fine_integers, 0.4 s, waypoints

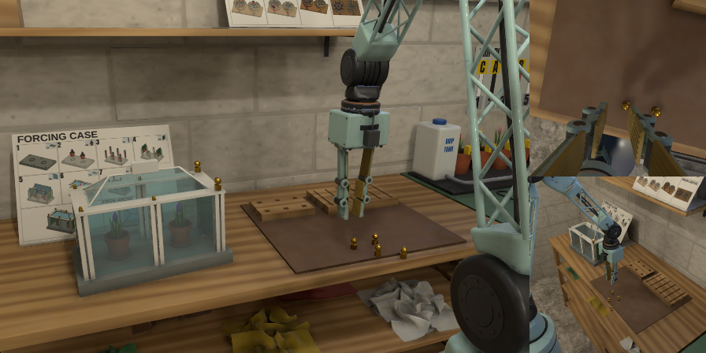R 400 -352 123, 1 3 -100, -57 -82 -3, 32. Camera 74 658 550, 47 -83 -32, -87 -49 1
40004,-35241,12282,-29723,9270,-76,3237

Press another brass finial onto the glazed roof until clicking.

38834,-36181,7892,-29954,9340,52,3237
